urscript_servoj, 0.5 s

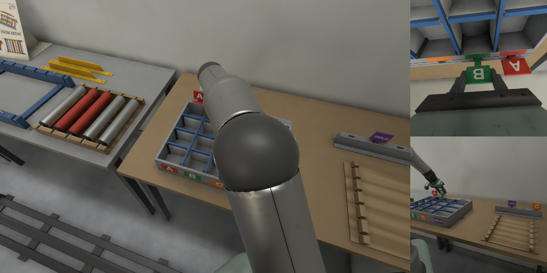R joints -83 44 -18 76 -12 33 43, 333 669 114, 45 35 -82, -62 78 0, 53. Torso joints 439. Base. Camera -28 212 635, 32 50 -80, 84 -54 0
servoj([-1.4451, 0.7698, -0.3151, 1.3184, -0.2118, 0.5753, 0.7473])
rq_move(132)
set_torso([0.439])
set_base([0.000, 0.000, 0.0000])

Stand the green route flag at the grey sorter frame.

servoj([-1.4479, 0.7890, -0.3187, 1.3281, -0.2136, 0.5483, 0.7591])
rq_move(152)
set_base([0.000, 0.000, -0.0001])
